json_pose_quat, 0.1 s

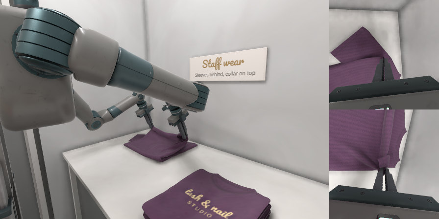R 737 37 96, 38 1 -93, 92 3 38, 8. L 726 379 93, 38 1 -93, 92 3 38, 4. Base. Camera 13 -675 454, 62 77 -18, 77 -63 -4
{"right": {"position": [0.737, 0.037, 0.096], "rotation": [0.136, 0.681, 0.706, 0.138], "gripper": 0.008}, "left": {"position": [0.726, 0.379, 0.093], "rotation": [0.134, 0.681, 0.706, 0.139], "gripper": 0.004}, "base": [0.000, 0.000, 0.000]}

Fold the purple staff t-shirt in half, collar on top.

{"right": {"position": [0.764, 0.039, 0.071], "rotation": [0.124, 0.683, 0.708, 0.128]}, "left": {"position": [0.754, 0.382, 0.066], "rotation": [0.121, 0.684, 0.709, 0.125], "gripper": 0.002}}
